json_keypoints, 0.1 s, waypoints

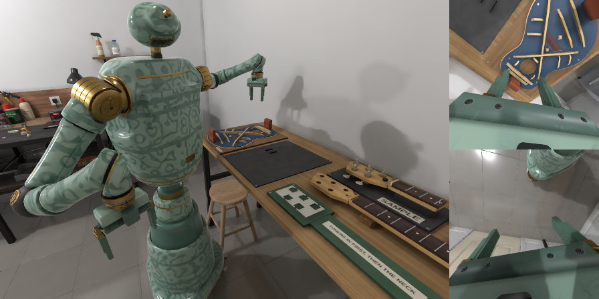R 242 -361 86, -1 1 -100, 18 98 1, 110. L 181 624 253, 0 0 -100, -100 7 0, 60. Base. Camera 657 -570 511, -47 78 -42, 86 50 -4
{"right": {"points": [242.2, -361.7, 205.7, 230.0, -424.9, 85.3, 253.0, -297.0, 86.0]}, "left": {"points": [180.9, 623.7, 373.1, 141.3, 627.2, 253.1, 220.7, 621.5, 253.1]}, "base": [0.0, 0.0, 0.000]}

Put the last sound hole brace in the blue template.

{"right": {"points": [242.1, -362.1, 204.9, 229.8, -425.3, 84.5, 252.9, -297.4, 85.2]}, "left": {"points": [188.1, 612.1, 389.1, 148.2, 612.8, 269.1, 227.8, 611.6, 269.1]}, "base": [0.0, 0.1, 0.000]}
